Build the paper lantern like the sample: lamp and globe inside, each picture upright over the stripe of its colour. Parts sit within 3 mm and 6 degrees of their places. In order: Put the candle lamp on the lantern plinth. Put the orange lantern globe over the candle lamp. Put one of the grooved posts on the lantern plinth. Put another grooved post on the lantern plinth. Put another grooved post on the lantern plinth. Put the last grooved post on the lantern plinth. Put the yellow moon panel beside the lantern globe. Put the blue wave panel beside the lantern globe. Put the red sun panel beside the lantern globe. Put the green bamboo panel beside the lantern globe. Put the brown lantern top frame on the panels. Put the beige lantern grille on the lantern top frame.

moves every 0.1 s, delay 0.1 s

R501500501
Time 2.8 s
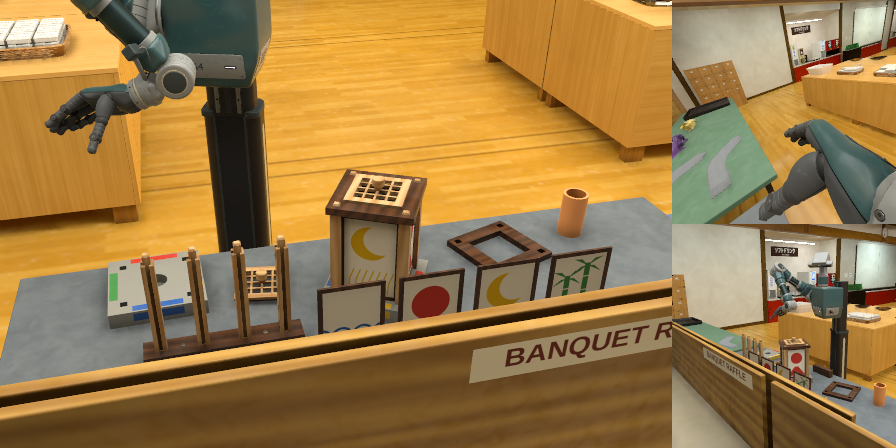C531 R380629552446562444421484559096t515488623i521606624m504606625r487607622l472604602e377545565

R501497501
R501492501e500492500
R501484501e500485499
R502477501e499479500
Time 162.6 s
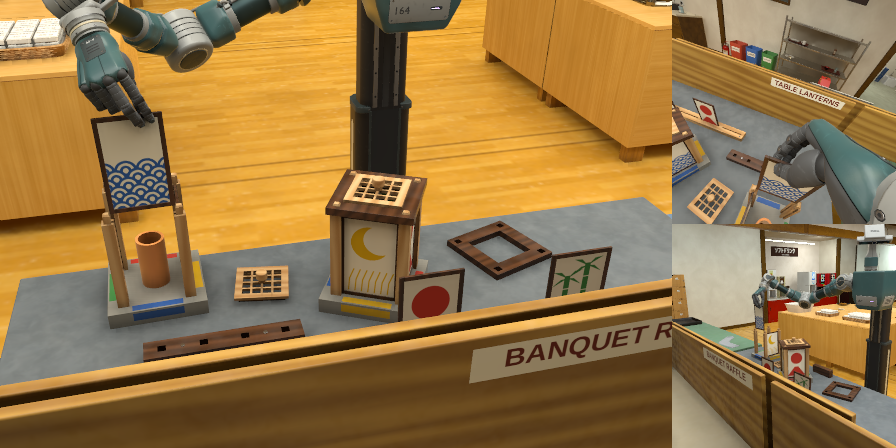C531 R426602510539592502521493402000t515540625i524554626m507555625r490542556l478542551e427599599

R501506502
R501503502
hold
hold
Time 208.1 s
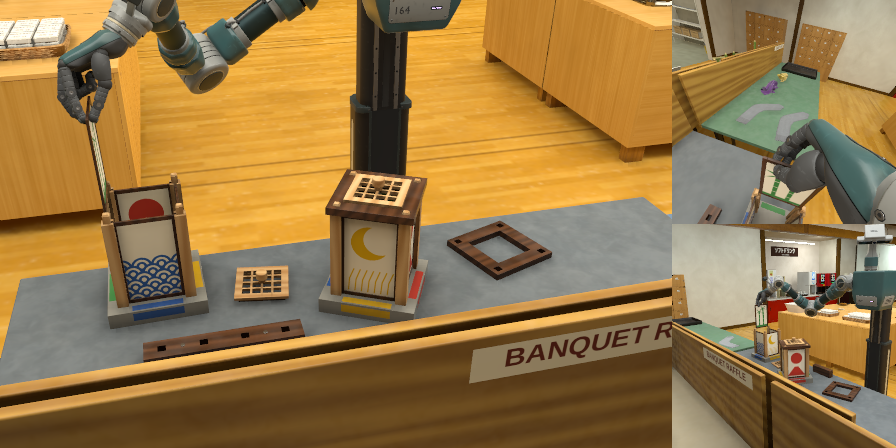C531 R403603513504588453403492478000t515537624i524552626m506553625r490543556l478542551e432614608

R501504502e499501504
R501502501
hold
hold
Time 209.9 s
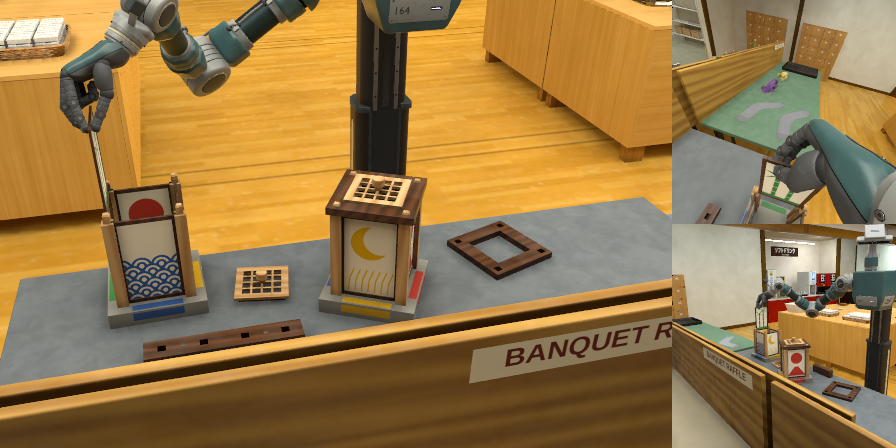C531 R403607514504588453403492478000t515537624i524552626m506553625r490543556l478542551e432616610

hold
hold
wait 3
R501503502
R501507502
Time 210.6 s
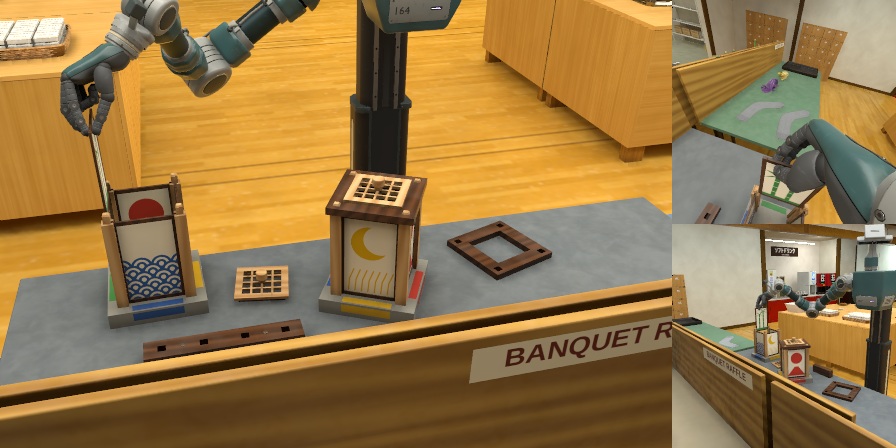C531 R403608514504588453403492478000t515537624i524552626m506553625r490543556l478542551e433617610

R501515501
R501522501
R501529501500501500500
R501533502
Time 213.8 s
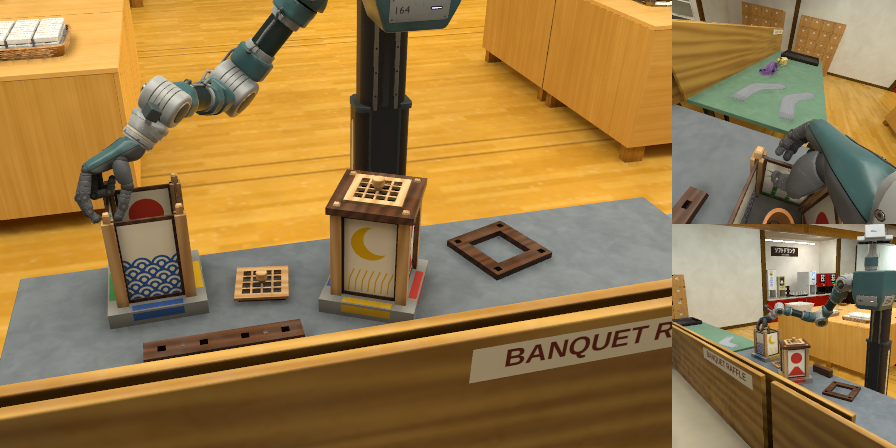C531 R403649513502588453402492481022t515528624i524565626m507565626r490540563l478540557e445632620

Rr500500502l501500502
hold
Rr500500501l500500501
Rl500499501
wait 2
R500494503
R500487505
R501478507e492493502
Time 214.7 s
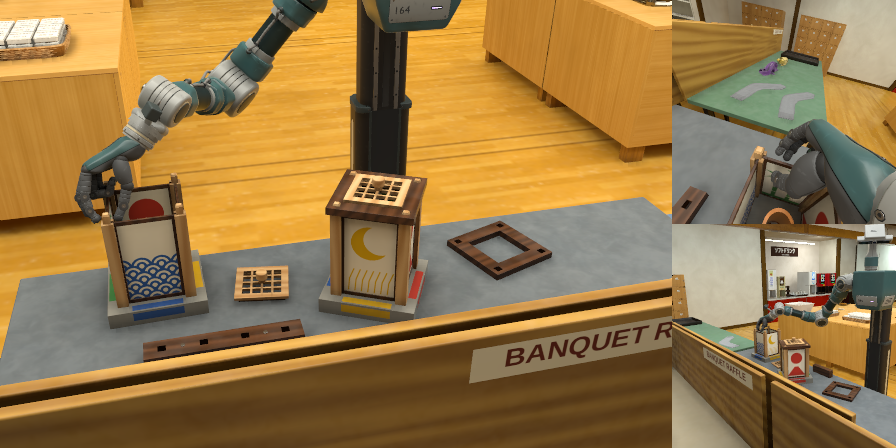C531 R403648514502588453402492481022t515528624i524565626m507565626r490540566l478539560e445632620

R501470509t500498500i500502500m500502500e490491502
R503461510t500493500i500507500m500508500e489490500
R506455510500498500500t500487500i500513500m500513500e488488498
R515454508501495500500t500487500i500513500m500513500e487487495
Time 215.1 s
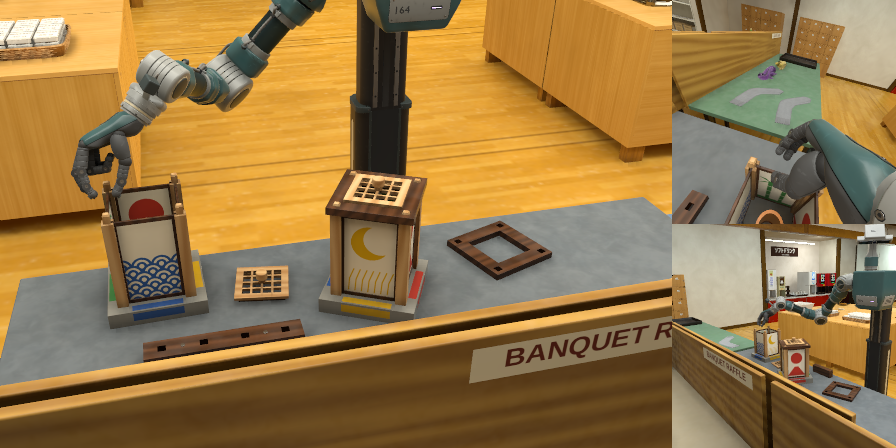C531 R403636517502588453402492480026t515526625i524567626m507567626r490540566l478539560e441629621

R524457504502493500500e488486492
R535467498503490500500e490488489
R544478493503487500500e493490488
R550490489503486501500e496493489
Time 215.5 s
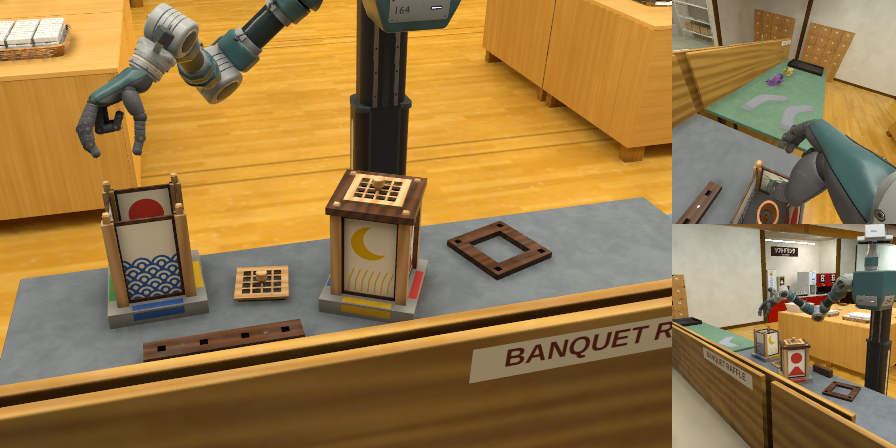C531 R413619518506590456405492470051t515514625i524580626m507580626r490540566l478539560e436623618

R552497488503485501500e499494489
R552502489503485501500e500497489
R552504490503486501500e501497488
R552504492503486501500e502497486
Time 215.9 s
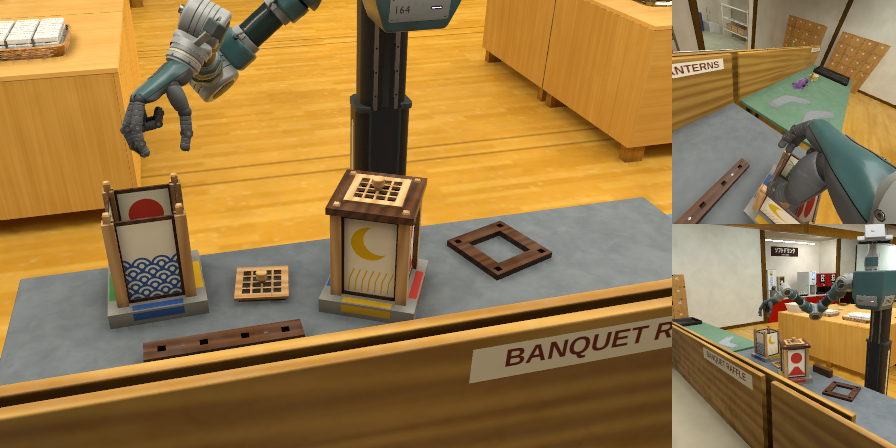C531 R435617513513592463414492450052t515513625i524580626m507580626r490540566l478539560e435621613

R553504493503485501500e503498485
R554504495502485501500e504499484
R554503496502486502500e505499483
R554504498502486502500e508500482
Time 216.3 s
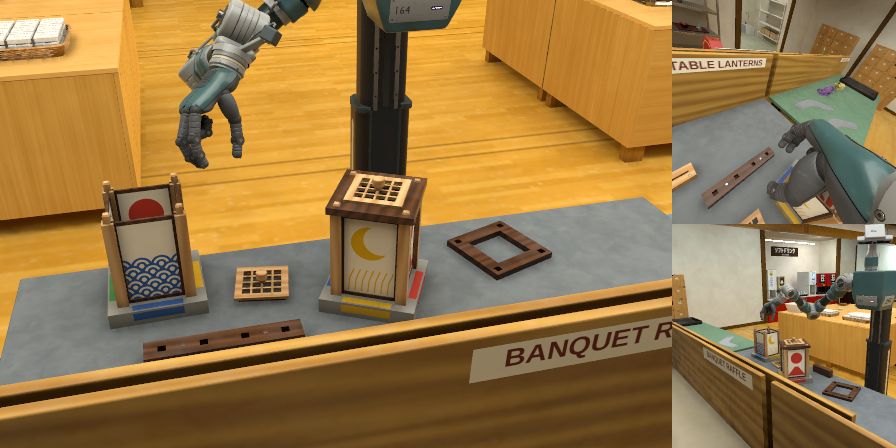C531 R458620510518594470426493433052t515513625i524580626m507580626r490540566l478539560e436620606

R554504499502486502500e510502481
R554504501502486502500
R554504503502485502500
R554504504502485502500
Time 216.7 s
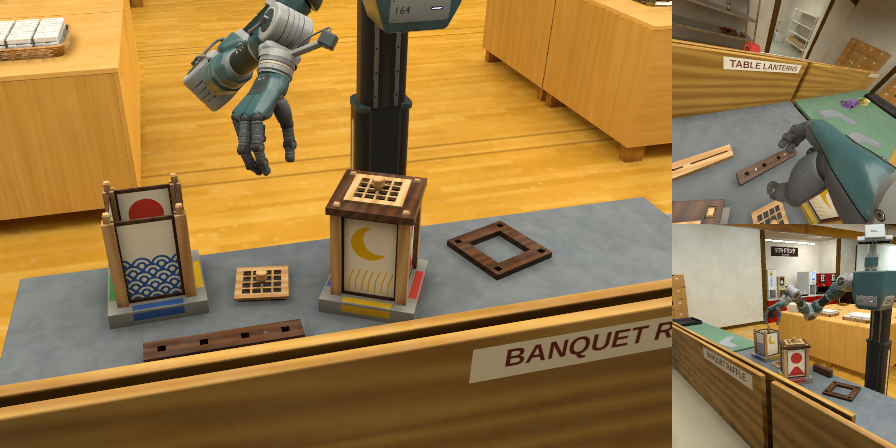C531 R481622509520595477442493419052t515513625i524580626m507580626r490540566l478539560e441620597

R554504505502486502500
R554504507502486502500
R554504509502485503500
R553504511501485503500
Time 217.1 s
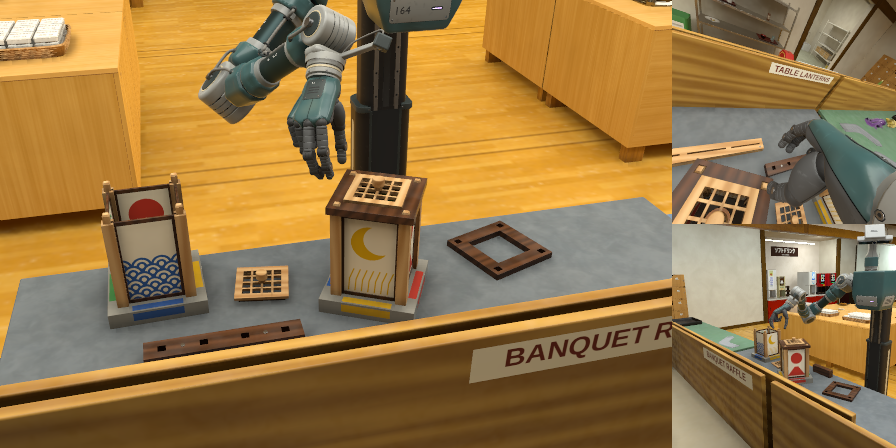C531 R504624511520597485461494408052t515513625i524580626m507580626r490540566l478539560e450623587

R553504512501486503500e524504483
R553504513501486503500
R552504514501486503500
R552505516501485503500
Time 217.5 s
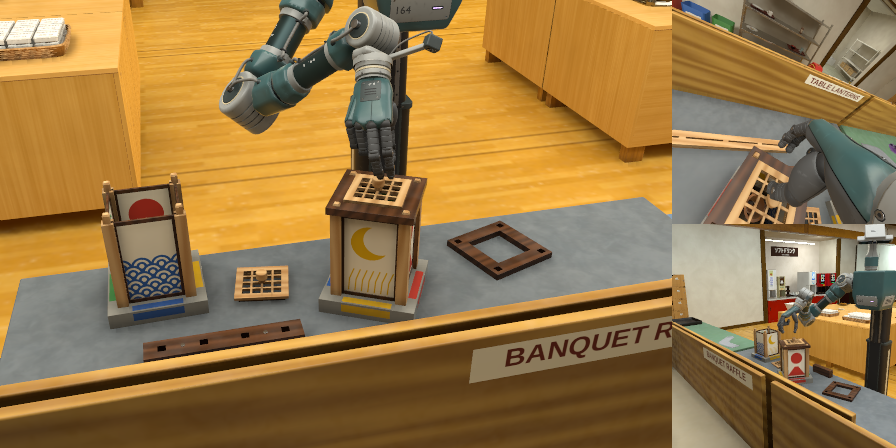C531 R526626515518598491482494402052t515513625i524580626m507580626r490540566l478539560e462625579

R551505518500485503500
R551505520500485503500
R551505521500485503500
R549507522500485503500e528501491
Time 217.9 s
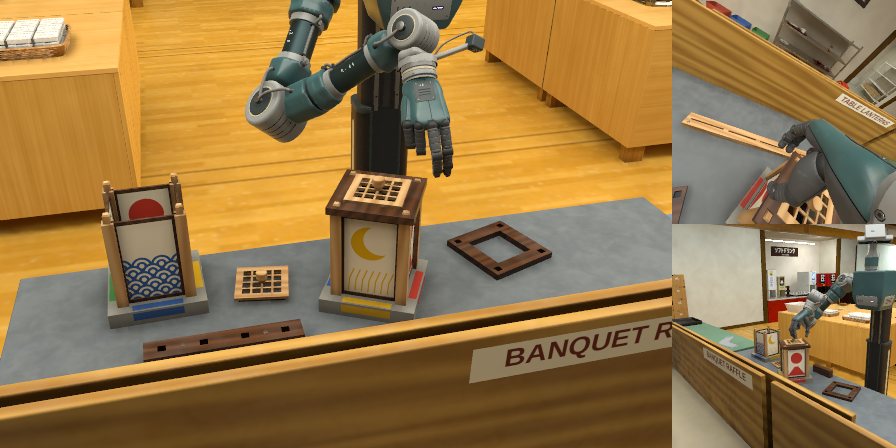C531 R548629523514599495504495400052t515513625i524580626m507580626r490540566l478539560e475628574

R548510523500486503500e526501493
R546516523500486503500
R544521524499486503500
R540527523499487503500
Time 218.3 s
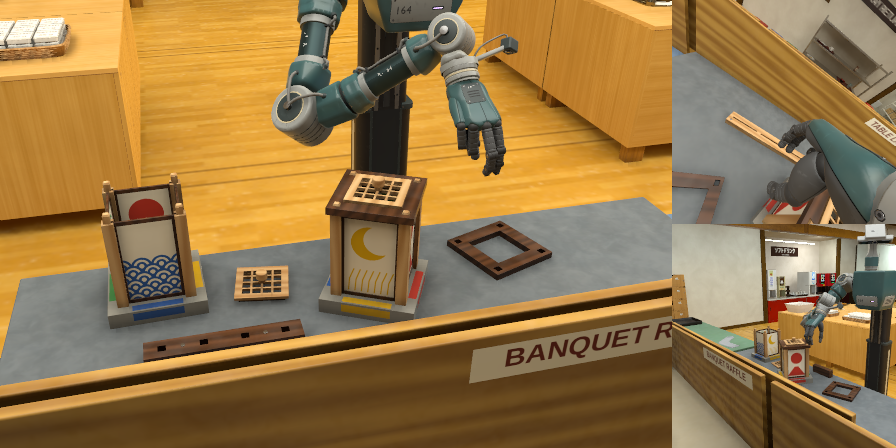C531 R569633532510599498526495404052t515513625i524580626m507580626r490540566l478539560e488629571

R537532522499488502500
R531538520499489502500
R526543518499490502500
R521547514499492501500
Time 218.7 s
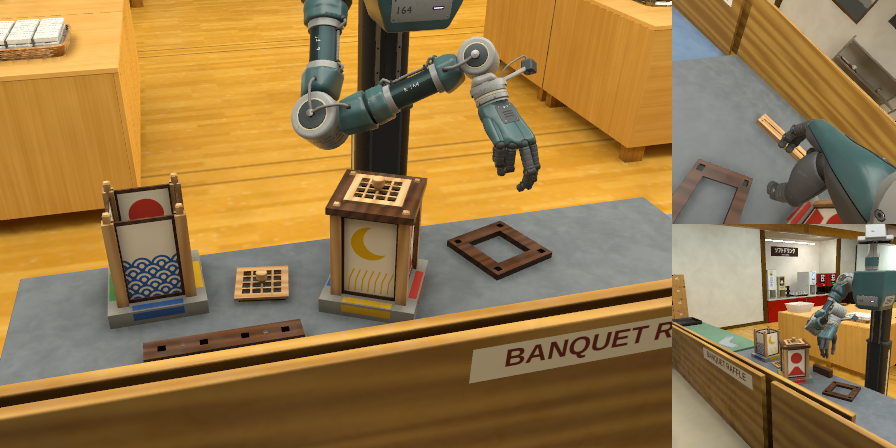C531 R585647540506600498543496410052t515513625i524580626m507580626r490540566l478539560e495633574

R517549511499494501500e501510512
R512551509500496500500e500509512
R509550506500497500500e500509513
R505545504e500508512
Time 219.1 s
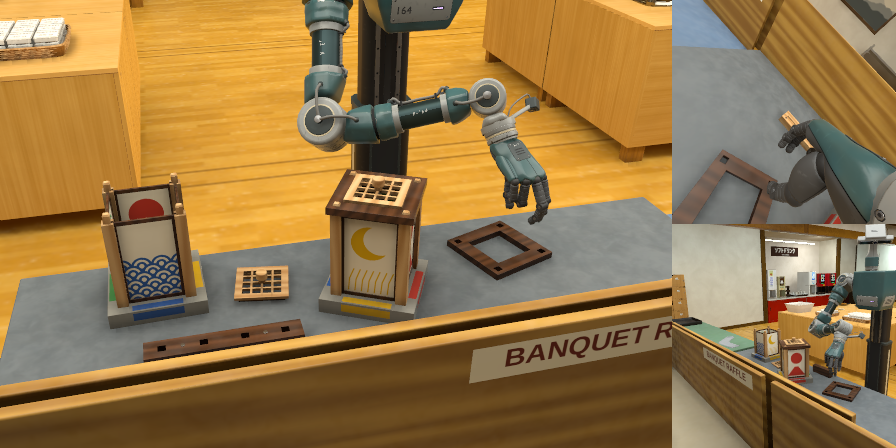C531 R592668545504600498551496414052t515513625i524580626m507580626r490540566l478539560e497637580

R503537502499499500500e501506509
R501525501
R501515501
R501507501
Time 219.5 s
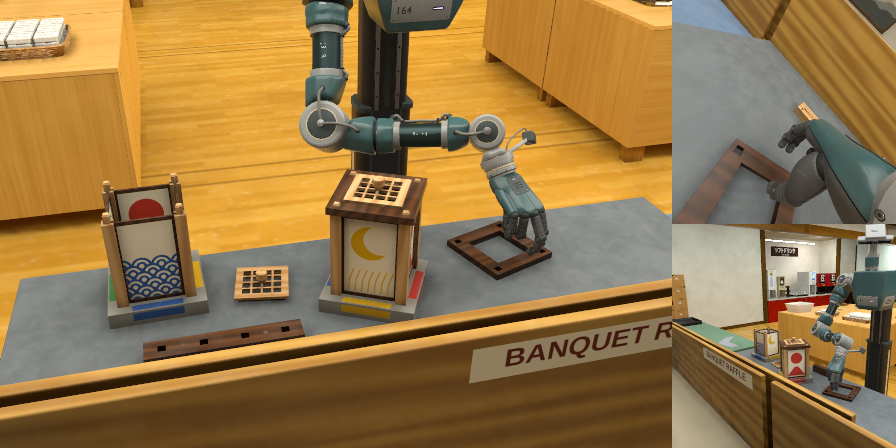C531 R594684546504600498553496415052t515513625i524580626m507580626r490540566l478539560e497640584

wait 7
R500500501
hold
hold
hold
R501505501
